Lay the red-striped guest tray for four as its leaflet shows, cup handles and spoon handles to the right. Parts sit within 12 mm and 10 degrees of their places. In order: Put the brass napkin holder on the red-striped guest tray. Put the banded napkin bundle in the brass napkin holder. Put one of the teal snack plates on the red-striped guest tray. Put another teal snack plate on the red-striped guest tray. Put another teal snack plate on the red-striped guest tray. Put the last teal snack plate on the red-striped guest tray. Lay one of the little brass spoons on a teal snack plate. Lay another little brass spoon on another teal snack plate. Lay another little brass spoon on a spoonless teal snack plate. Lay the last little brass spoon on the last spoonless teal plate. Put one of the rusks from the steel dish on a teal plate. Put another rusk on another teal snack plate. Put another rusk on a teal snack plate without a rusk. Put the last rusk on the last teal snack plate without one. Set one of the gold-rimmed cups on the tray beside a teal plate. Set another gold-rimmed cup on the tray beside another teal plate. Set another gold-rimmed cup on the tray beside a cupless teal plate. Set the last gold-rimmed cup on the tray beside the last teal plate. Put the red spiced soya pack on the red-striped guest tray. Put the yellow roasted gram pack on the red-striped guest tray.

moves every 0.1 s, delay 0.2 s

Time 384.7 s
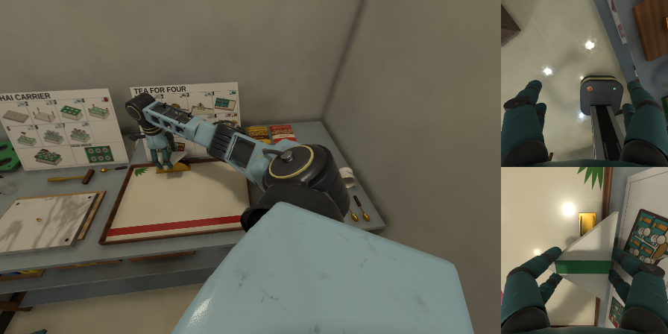C549 R418634372500600499488501599065t520461631i519542631m481541632r481460632e486584337 L390630227500600500539500592112t519566631i519434631m481434631r481566631e412582154 E433549

Rt498490500i500507500m500508500r500490499
Rt499498500i500502500m500502500r500497500
Rm500499500
Rt500502500i500499500r500502500
hold
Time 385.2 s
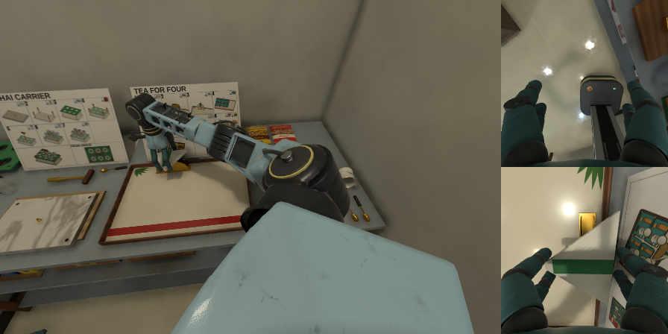C549 R418634372500600499488501599086t518449631i519551631m481551631r481449631e486584337 L390630227500600500539500592112t519566631i519434631m481434631r481566631e412582154 E433549

Rt500501500
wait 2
R501485499501500500500
R502473499503500501500
R502470495509500501500
R503477490515500502500t500507500i500495500m500494500r500506500
R505485485520500502500t500513500i500489500m500488500r500512500
